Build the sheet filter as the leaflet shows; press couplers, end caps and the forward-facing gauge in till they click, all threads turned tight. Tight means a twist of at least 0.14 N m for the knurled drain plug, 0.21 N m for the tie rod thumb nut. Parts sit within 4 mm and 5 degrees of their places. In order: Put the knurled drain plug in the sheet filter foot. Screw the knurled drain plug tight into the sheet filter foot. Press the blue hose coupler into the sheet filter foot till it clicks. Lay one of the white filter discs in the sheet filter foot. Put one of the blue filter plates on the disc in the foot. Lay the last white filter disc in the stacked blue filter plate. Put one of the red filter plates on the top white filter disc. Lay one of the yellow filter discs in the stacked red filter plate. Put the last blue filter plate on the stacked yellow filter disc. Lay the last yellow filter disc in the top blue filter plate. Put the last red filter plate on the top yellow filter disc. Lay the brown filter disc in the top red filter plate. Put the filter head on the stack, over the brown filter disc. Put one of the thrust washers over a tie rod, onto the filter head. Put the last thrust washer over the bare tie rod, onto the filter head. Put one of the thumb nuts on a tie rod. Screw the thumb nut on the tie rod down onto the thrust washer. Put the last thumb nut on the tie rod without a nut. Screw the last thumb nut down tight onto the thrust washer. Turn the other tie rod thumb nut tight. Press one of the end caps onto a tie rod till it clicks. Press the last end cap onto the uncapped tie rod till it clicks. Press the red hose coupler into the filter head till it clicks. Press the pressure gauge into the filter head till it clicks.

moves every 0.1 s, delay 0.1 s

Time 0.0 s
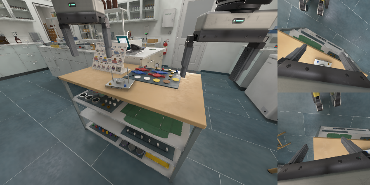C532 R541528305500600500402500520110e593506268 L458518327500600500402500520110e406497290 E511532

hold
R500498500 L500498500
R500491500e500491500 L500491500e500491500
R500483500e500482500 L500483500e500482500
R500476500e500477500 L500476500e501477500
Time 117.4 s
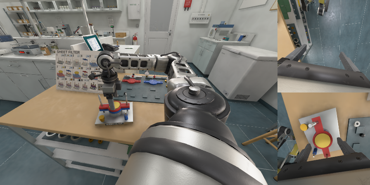C536 R465585339499600500498500600086e536540349 L388517220500600500453500412110e408495160 E438536

R516492527500509501500
R513499523500507501500
R516503528500508501500
R521505536500511501500
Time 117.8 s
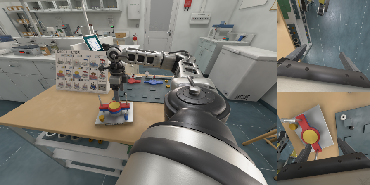C536 R471582350497600500511500599086e543538347 L388517220500600500453500412110e408495160 E438536

R523505537500512501500
R521504534501510501500
R517503527501508500500
R514503523500508500500
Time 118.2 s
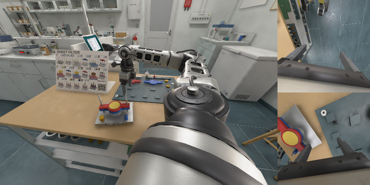C536 R481584367496600501528500596086e552537343 L388517220500600500453500412110e408495160 E438536

R519504529500510501500
R524505536501511501500
R522505532501509501500
R517504524501508501500
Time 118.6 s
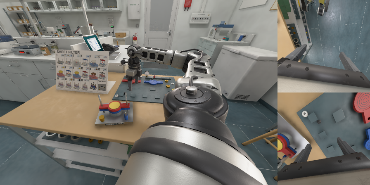C536 R489586378495600502540500592086e554536342 L388517220500600500453500412110e408495159 E438536

R517504524501508501500
R521504529501509500500
R522505530501510501500
R521504527501509501500
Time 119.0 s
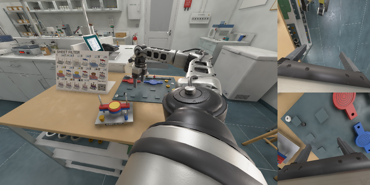C536 R498588390494600503552500586086e556536341 L388517220500600500453500412110e408495159 E438536

R520504524501508500500
R518504522501508500500
R521505524501509501500
R525505526501509501500
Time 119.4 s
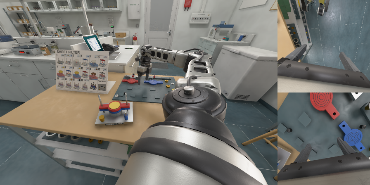C536 R506590400494600505562500578086e555536341 L388517220500600500453500412110e408495159 E438536

R523505523501508501500
R519504519501507500500
R524506522501509500500
R531507527501511500500
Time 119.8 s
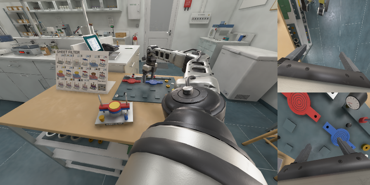C536 R516592410493600506571500570086e554536342 L388517220500600500453500412110e408495160 E438536

R529507524501510501500
R520505517501507501500
R511502509
R503500503500501499500
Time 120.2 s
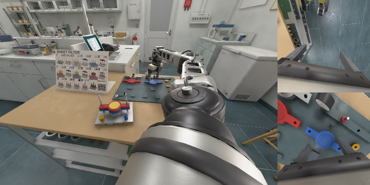C536 R527594418493599508580501561086e550538344 L388517220500600500453500412110e408495159 E438536

hold
hold
R499505500
R499510501
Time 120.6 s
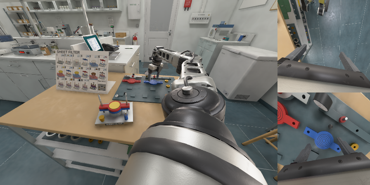C536 R527594419494599508580500560086e549538345 L388517220500600500453500412110e408495160 E438536

R499514502
R499514502
R499512501
R500509500
